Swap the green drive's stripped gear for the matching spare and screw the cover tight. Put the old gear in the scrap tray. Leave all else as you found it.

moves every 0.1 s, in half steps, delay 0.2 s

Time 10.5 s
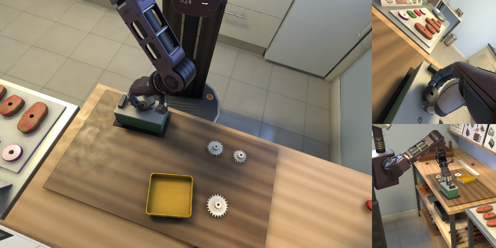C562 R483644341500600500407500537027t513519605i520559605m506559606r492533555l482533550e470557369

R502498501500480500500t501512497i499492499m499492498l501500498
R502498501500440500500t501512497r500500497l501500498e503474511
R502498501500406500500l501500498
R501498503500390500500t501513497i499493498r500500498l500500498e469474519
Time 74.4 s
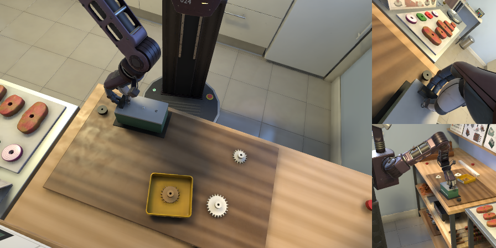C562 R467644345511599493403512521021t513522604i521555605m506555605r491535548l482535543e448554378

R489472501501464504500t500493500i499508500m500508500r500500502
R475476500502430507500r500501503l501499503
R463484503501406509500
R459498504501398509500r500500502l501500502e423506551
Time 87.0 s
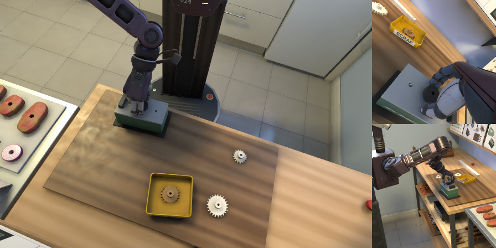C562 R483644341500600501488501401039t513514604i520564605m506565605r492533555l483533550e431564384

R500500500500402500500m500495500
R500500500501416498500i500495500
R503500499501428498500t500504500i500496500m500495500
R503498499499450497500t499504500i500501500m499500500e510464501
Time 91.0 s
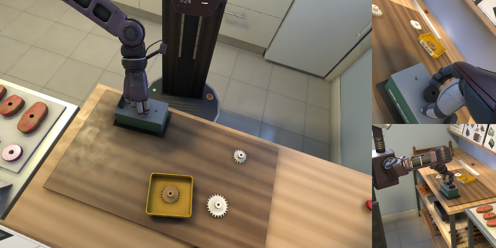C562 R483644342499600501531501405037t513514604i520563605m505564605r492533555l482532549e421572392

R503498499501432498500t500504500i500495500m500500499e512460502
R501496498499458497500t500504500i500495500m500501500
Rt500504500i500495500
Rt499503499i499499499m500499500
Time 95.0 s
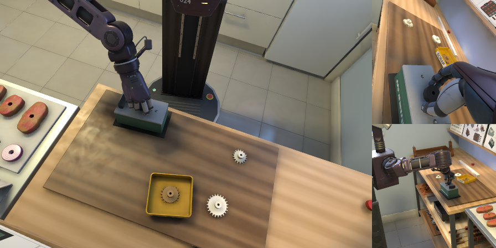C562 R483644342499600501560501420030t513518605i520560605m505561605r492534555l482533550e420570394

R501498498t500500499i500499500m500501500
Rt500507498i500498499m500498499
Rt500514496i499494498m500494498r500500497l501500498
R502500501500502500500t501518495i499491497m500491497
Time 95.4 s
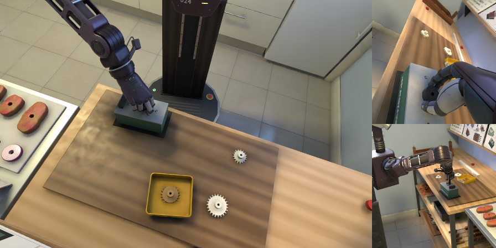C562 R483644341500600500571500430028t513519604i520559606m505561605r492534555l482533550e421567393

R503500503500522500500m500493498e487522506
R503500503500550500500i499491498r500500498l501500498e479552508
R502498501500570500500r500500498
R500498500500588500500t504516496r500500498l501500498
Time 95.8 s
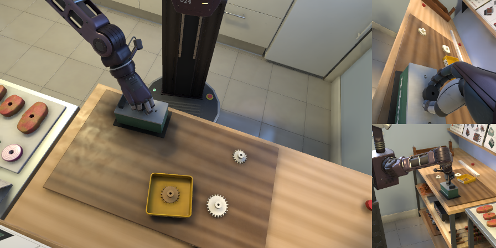C562 R483644341500600501560501420025t511521604i520557605m506559604r492534552l483533548e419571394

R503498499499602502500m499493498r500500498l500500498
R503498499497612501500e552506441
R502500501497612501500r500500498l500500498e577470430
R502500501500614500500e605436426
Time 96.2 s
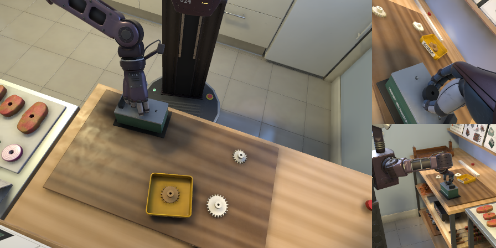C562 R483644341500600501499501400025t512521604i520558605m505558604r492534550l483533545e423577388

R502500501499612502500e622420434
R500498500499612502500r500501499l500501499e628424448
R499498502499614502500e627436463
R499498502501614503500e626444475
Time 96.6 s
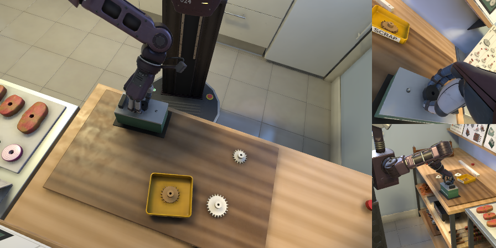C562 R483644341500600500430500429024t512522604i520558605m505558604r492534549l482533544e445563375

R499498502501614503500e604466483
R500498500500614500500i498490497r499501499l500501500e576492484
R499498502500612500500t502514497i498492498m500496499e557504487
R499498502500582500500t501506499i499497500m500498500r500500499e540502492
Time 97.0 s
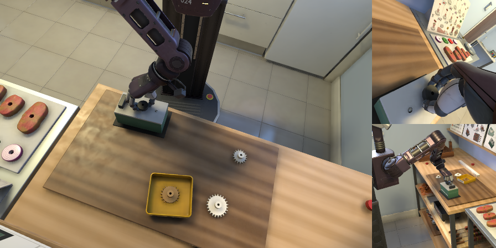C562 R483644341500600500400500499024t513521604i520558605m505558604r492535548l482534543e466556370

R501498503499540502500t501500500i500501500m500501500r501499501l500499500
R501498503500478500500t501498500i501503500m500503500
R499500502500426500500t501496500i501505500m500505500
R501500503500394500500t500494500i500506500m500506500r500500502l500499503
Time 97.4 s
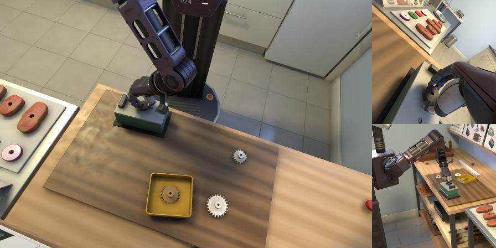C562 R483644341500600500404500529028t512519604i520559605m505559605r492534548l482534543e471556370

R501498503500388500500t500494500m500503500r499499503e458476520
R503498503500386500500t500497500i499502500m501501500l500501504e431492520
R502498501501386498500r499500505l501500503e417500522
R502500501501388498500r500501503l501500503e395518527
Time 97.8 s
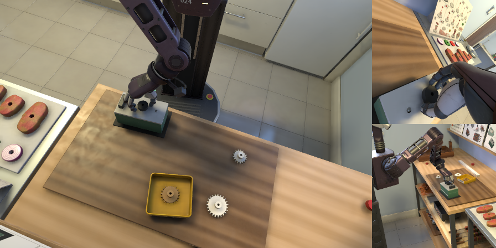C562 R483644341500600500410500456039t513513604i520565605m505564605r492533551l482533546e463552373

R504498501500388500500m500501501r500501503e367548535
R503500503500388500500r500500502e350574549
R502498501499390497500l500500501e355586565
R500500500499386497500e371586576
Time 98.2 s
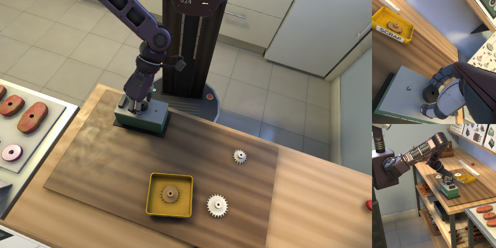C562 R483644341500600501467501406039t513513604i520565606m505565605r492534555l482533549e439559380

R498500499498388499500t500504500i500496500m500496500e401574573
R498500499500400500500t500505500i500495500m500494500e441540553
R502500501501416498500t500505500i500494500m500494500
R504500499501426498500t500504500i500494500m500494500e506462506
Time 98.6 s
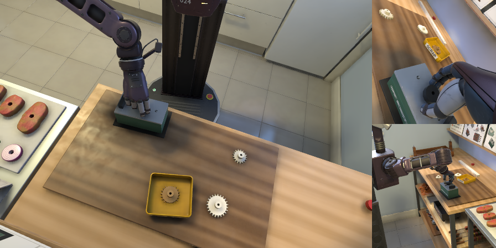C562 R483644342499600501540501408034t513516604i520562606m505562606r492534555l482533550e420573393

R503498499498446499500t500504500i500499500m500500499
Rt500504500
Rt500501499i500498499m500497499
R500498500500498500500t500507498i499493499m500493499r500500499l500500499
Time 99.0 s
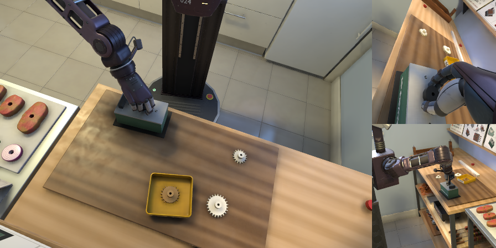C562 R483644341500600500571500430028t513520605i520559606m505560605r492534556l482533550e421567394

Rt500509498i499492499r500500497l500500498
R502500501500500500500t500511498m500493498l501500498
Rt500513497i499493498l501500498
Rt500515496m500493497r500500498l501501498
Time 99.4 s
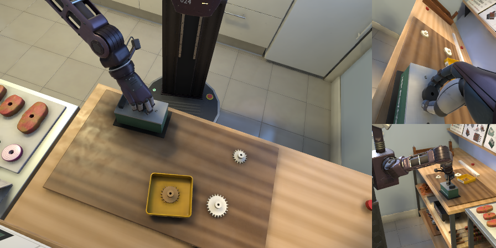C562 R483644341500600500572500430025t514520604i520557606m505557605r492534553l482533548e421567394

R501500503502506501500i499492498r500500498
R503500503502530501500t501516496m499492497r500500498l500500498e486530506
R501500503500556500500i499491498r500500498l500500498e476556509
R500500500497576501500m499491497r500500498
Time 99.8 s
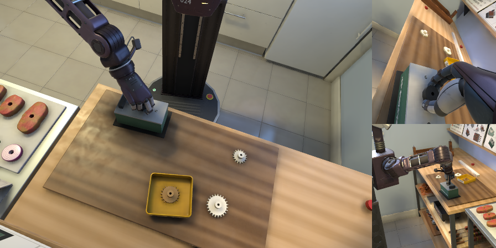C562 R483644342500600501566501425024t512521604i520556605m505558605r492534551l482534546e420569394

R500500500497594501500r500500498l500500498
R500500500499606502500
R500500500500610500500e557492438
R502500501500612500500i498491497r500501499l500501499e584454428
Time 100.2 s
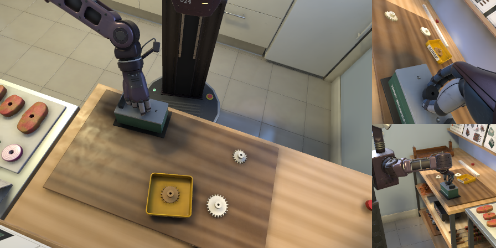C562 R483644341500600501512501401024t514521604i520557606m505558605r492534549l482533544e421577390

R501500503499614502500e613426427
R499500502499614502500e627420438
R499500502499614502500e626428452
R499500502499612502500r500501499l500501500e622442465
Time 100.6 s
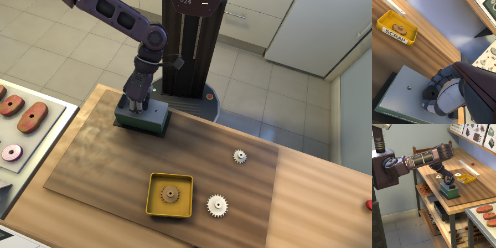C562 R483644341500600501432501427024t514521604i520557605m505557605r492534548l482534543e441566376

R499500504499612502500e618452479
R499500504499612502500e591478483
R501500504500614500500e567498486
R501500504500602500500t500512497i499494499m500494498e550506489
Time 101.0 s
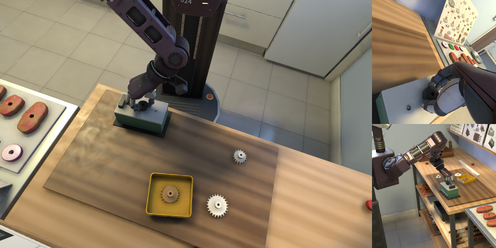C562 R483644341500600500400500496024t514521604i520556605m505557605r492535547l482535543e464556371

R501500503500568500500t500504500i500498500m500498500
R503500503500522500500t500499500i500501500m500501500e515498499
R501500504500462500500t501497500i500503500m500503500
R503500503500416500500t501495500i500506500m500505500
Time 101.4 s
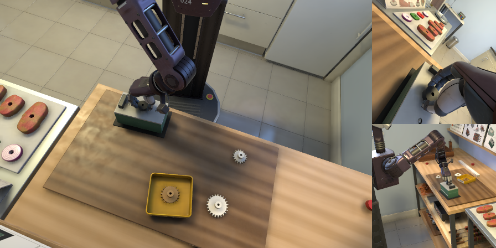C562 R482644341500600500406500534026t514519605i520557606m505558605r492535547l482535543e470557369

R503500503502390501500t499494500i500507500m500506500r500498502l500499501e473472519
R501498503500386500500r500499505l501498503e448482519
R501498503501386498500t498498500l501498505e426494521
R503498503501386498500t499500500m501501500r500500503e412502525
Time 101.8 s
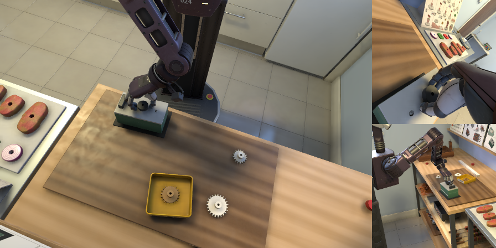C562 R482645341499600500405500470038t514514605i520564605m505564605r492534549l482534544e466552372

R504500501500388500500t499501500r500500502l500500503e388526529
R504498501498388499500r500500502e359556539
R502498501499388497500e350578555
R500498500501386498500r500500502l500500501e358586570
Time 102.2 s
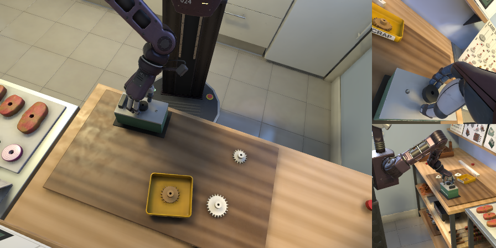C562 R483645342500600501454501411039t513514605i520565605m506564605r492534553l482533549e444557378

R500500500500386500500e381584576
R500500500498392499500t500506500i500495500m500495500e414568567
R501500498499406497500
R503500499501418498500i500495500m500495500
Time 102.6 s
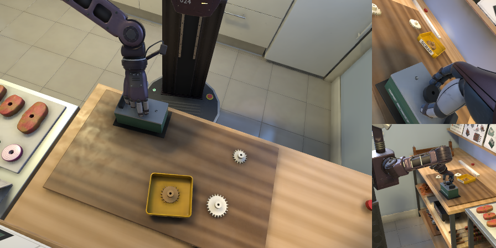C562 R483644342499600501530501404037t513515605i520564605m506564605r492534555l482533550e421572391

R503498499501430498500t500505500i500495500m499500500
R501496498498456499500t500505500i500495500m500501500e513462500
R501496498498480499500t500500499i500494500
Rt499507498i500497499m500497499
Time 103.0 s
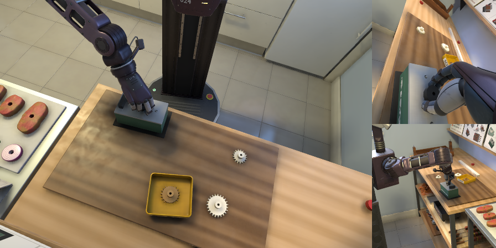C562 R483644342500600500570500429028t514519605i520558606m505561605r492534555l482533550e421567394

Rt499514496i499494498m500493498r500500498l500500498
Rt500521494i499492497m500490497
R501500503500514500500m500492498r500500498l501500498e490516505
R504500501500540500500t499516496m500494499r500500498l501501498e481546507
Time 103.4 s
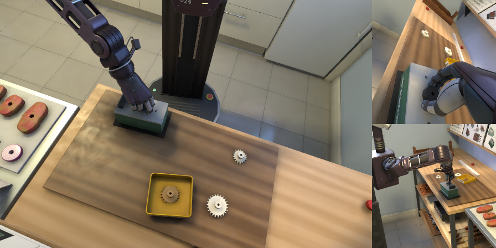C562 R483644341500600500572500430025t514521604i520557605m505559605r492534553l482533548e422566393

R502500501499562502500t499514497i499493499m500495499r500500498e480560504
R500500500499580502500t501515496i498493498m499493498r500500498l500500498
R499500497500596500500t503516495r500500498l500500498
R501500498498608499500t502517495i498491497m499491497r500500498e541512450
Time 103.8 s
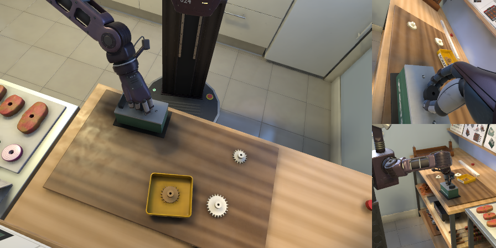C562 R483644342499600501542501409025t512522604i521557606m506560605r492534551l483534546e419575394

R501500498498612499500r500500498l500500498e567482433
R500500500499612502500r499500498e595446425
R500500500501614503500r499501498l500501499e617424428
R497500501499614502500e628422442
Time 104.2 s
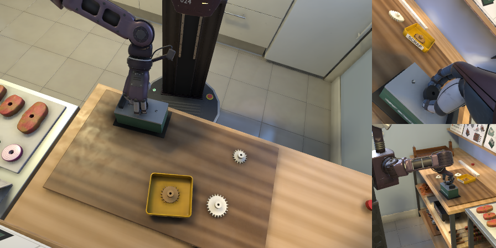C562 R483645341501600501469501405024t513522604i520557605m505559605r492534549l482534544e431573382

R497500501499612502500e625432458
R497500503499612502500e624440472
R497500503499612502500e609460480
R497500503500614500500e588480486
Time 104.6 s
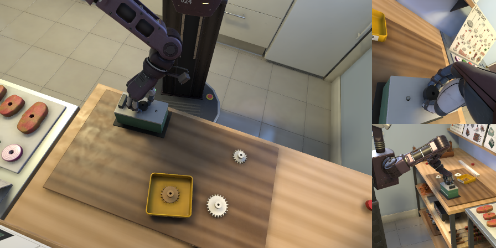C562 R483645341500600500411500454024t513521604i520557605m505558605r491535548l482535543e456559372

R497500503500612500500e559502485
R499500504500596500500t500510498i499496499m500496499e543508489
R501500504500558500500t500501500i500499500m500499500
R501500504500504500500t500498500i500502500m500502500
